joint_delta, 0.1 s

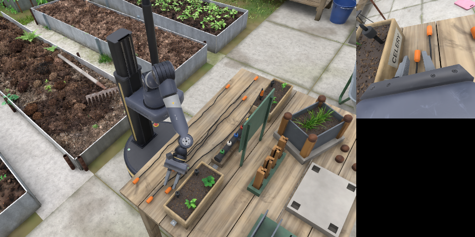R joints 28 51 81 -83 38 -65, 537 -410 35, 18 -79 -58, -97 -23 0, 36. Torso joints 448. Base. Camera 1018 -818 1220, -45 48 -75, 77 63 -6

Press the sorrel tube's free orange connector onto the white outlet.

R515524487473483516500
